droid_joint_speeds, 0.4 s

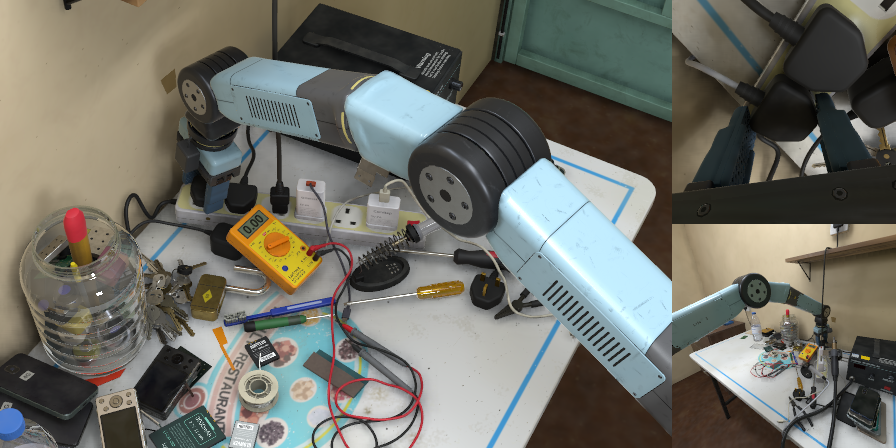R joints 58 64 -2 51 6 55 -81, 648 -787 57, 14 -12 -98, -33 93 -16, 51. Camera 784 349 1252, -19 -64 -75, -96 26 2

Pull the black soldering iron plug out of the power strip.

[-0.06, 0.32, -0.10, -0.69, -0.10, 0.73, 0.12, 0.56]
